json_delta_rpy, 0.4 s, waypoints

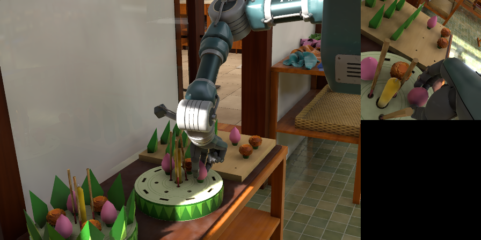R 417 17 90, 17 0 -99, 0 -100 0, 27, tips 15 25 124, 23 67 126, 6 67 125, -10 41 61, -22 40 55. Base. Camera -67 937 601, 47 -81 -34, -87 -49 -4

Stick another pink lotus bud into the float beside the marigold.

{"arm": {"position": {"x": 0.1, "y": 0.0, "z": 0.3}, "grip": 0.33, "thumb": {"thumb_x": -0.2, "thumb_y": -2.7, "thumb_z": 0.2}, "index": {"index_x": 0.1, "index_y": 3.2, "index_z": 0.1}, "middle": {"middle_x": 0.0, "middle_y": 3.2, "middle_z": 0.1}, "ring": {"ring_x": -0.3, "ring_y": -0.3, "ring_z": 0.6}, "little": {"little_x": 0.4, "little_y": -0.1, "little_z": 0.4}}}
